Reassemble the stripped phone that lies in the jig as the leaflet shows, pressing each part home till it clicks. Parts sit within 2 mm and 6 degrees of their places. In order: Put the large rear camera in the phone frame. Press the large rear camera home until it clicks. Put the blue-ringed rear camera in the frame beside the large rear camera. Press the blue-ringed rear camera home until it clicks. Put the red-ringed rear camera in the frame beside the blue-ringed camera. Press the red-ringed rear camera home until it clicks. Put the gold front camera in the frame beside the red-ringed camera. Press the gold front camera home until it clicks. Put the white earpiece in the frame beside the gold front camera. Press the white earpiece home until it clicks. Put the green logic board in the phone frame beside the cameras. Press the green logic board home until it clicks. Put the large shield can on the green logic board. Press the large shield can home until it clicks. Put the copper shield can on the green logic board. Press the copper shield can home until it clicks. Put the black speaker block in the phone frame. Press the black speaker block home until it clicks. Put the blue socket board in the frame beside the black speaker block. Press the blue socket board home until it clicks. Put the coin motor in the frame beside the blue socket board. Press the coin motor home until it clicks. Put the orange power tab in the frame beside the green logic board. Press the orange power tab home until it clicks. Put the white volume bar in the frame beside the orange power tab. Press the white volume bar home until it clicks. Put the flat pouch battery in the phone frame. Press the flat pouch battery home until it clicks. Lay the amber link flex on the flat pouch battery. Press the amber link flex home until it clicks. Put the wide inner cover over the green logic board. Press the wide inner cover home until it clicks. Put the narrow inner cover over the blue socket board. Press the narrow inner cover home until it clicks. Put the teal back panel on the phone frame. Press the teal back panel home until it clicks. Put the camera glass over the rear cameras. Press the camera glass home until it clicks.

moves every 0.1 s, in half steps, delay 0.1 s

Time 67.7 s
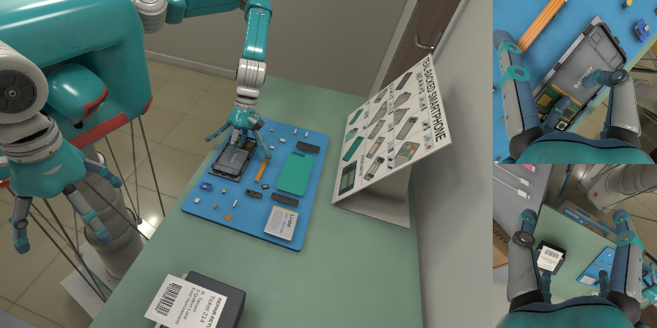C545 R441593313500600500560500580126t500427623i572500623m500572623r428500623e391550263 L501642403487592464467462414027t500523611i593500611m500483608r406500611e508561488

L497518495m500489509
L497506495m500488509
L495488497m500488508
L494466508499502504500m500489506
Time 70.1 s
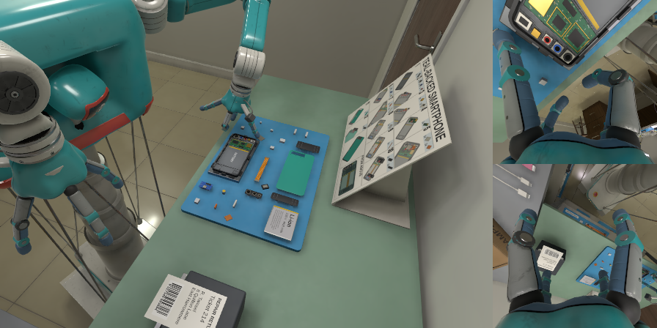C545 R441593312500600500560500580126t500427623i572500623m500572623r428500623e391550263 L494639429478597508464499407032t500523611i593500611m500477611r406500611e506555490

L500514500
L498512500
L498506500
L500502502
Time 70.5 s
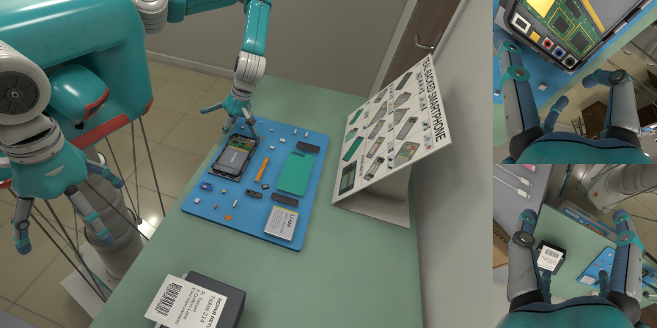C545 R441593312500600500560500580126t500427623i572500623m500572623r428500623e391550263 L495642429477597508465499406032t500523611i593500611m500477611r406500611e507556489

L506500509
L514498515
L517498518i505500495
L517498518
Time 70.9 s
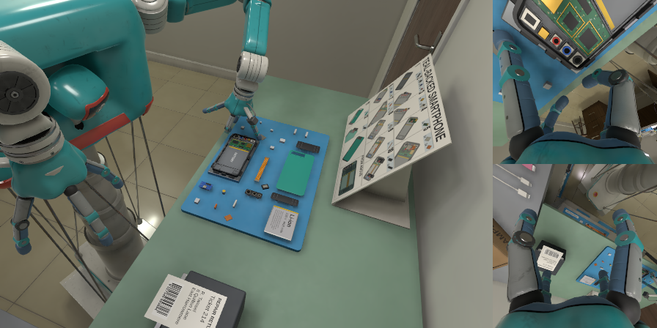C545 R441593312500600500560500580126t500427623i572500623m500572623r428500623e391550263 L498642432477597508465499406032t500523611i594500610m500477611r406500611e505555491

L517498518i505500495
L517498516i504500497
L512496514
L508496508i501500499
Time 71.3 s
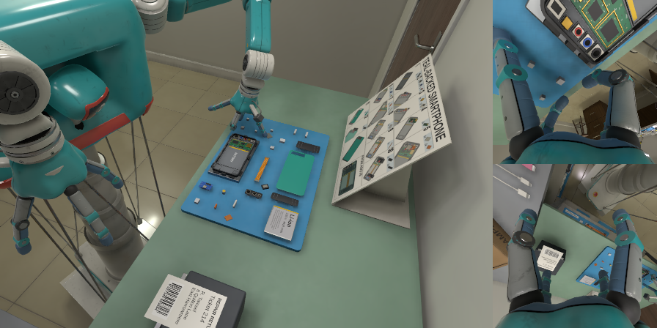C545 R441593312500600500560500580126t500427623i572500623m500572623r428500623e391550263 L501642435477597508465499406032t500523611i597500608m500477611r406500611e504554493

L503494503
L498494499
L495494497
hold
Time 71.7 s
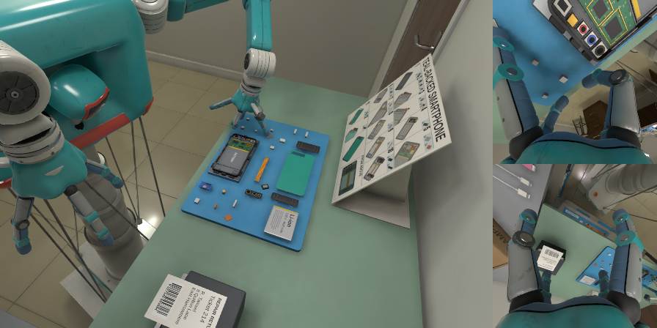C545 R441593312500600500560500580126t500427623i572500623m500572623r428500623e391550263 L501641435477597508465499406032t500523611i597500608m500477611r406500611e503554493

hold
hold
L504484501500494500500
L510474499500486498500t500496500m500504500r498500498
L518478498500476498500t500495497i498500501m500508496r499500499
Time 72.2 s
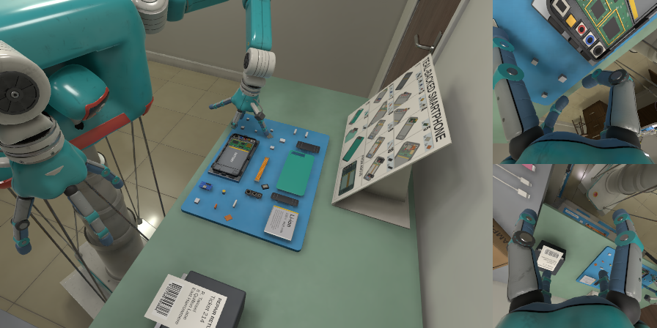C545 R441593312500600500560500580126t500427623i572500623m500572623r428500623e391550263 L502639434476597507468499405032t500522611i597500608m500477611r406500611e502552494

L524490496499466496500t500497500i499500500m500503500r498500498
L528496495499462496500t500495497i498500501m500509495r498500499
L528496495499464496500t500500501i502500499m500499501r497500497
L528496495499464496500t500501501
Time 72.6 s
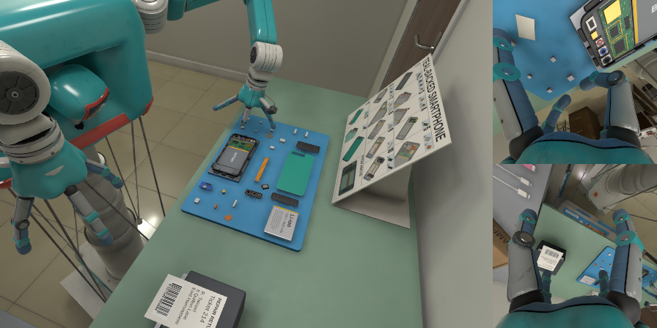C545 R441593312500600500560500580126t500427623i572500623m500572623r428500623e391550263 L507638433478598501492499400018t500517609i595500609m500485609r406500611e502551495

L526498496501464496500
L526500496501464496500
L526500496501464496500m500499501
L528500495500462498500
